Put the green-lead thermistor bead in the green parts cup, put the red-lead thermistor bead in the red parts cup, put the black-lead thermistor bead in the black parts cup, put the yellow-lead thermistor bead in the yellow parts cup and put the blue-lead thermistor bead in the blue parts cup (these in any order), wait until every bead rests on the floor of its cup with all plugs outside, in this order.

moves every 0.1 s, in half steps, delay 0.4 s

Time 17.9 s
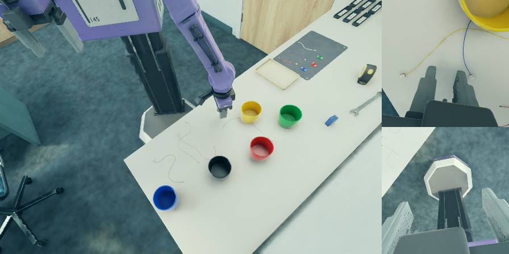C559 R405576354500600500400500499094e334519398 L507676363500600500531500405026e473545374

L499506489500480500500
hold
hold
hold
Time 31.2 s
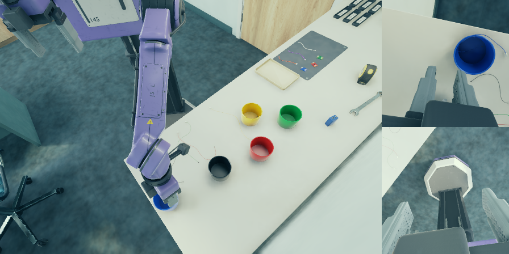C559 R405576354500600500400500499094e334519398 L463647276499598478438517576026e472567368

hold
hold
hold
hold
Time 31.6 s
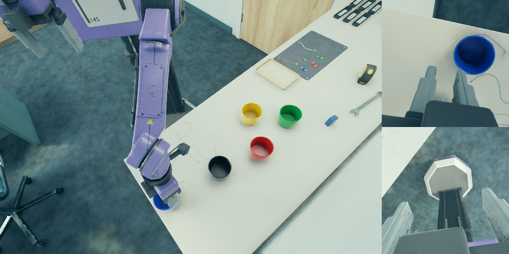C559 R405576354500600500400500499094e334519398 L463647276499598478438517576026e472567368

hold
hold
hold
hold
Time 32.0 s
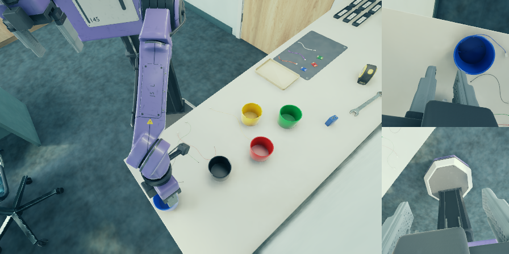C559 R405576354500600500400500499094e334519398 L463647276499598478438517576026e472567368

hold
hold
hold
hold
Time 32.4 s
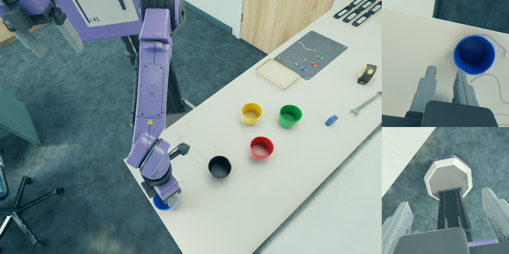C559 R405576354500600500400500499094e334519398 L463647276499598478438517576026e472567368

hold
L495506509503490503500
L489516519509476505500
L476532540516450509500
